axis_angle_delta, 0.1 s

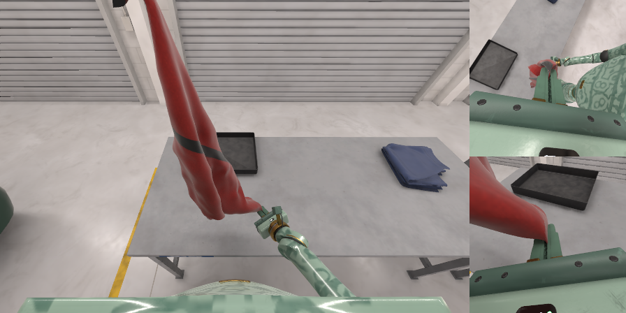R 421 -93 1000, 81 41 -42, 50 -85 15, 2. L 387 134 1659, 16 -64 -75, -97 -24 0, 2. Base. Head 0 49. Camera 90 0 1683, 66 0 -75, 0 -100 0

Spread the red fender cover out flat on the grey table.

right position: 0.8 -3.7 0.7; rotation: -0.90 0.07 0.43 6.4; gripper: 0.0
left position: 0.8 3.4 -2.3; rotation: 0.07 -0.02 1.00 2.0; gripper: 0.0
base: 0.0 0.0 0.0
head: -0.2 0.0
